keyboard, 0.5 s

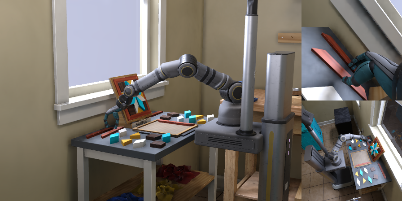R -195 489 2034, 0 100 0, -92 -1 40, 33, tips 13 16 104, 18 62 106, 3 63 106. Base. Camera 527, 0 17 99, 100 -1 0

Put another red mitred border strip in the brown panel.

> d1 f22
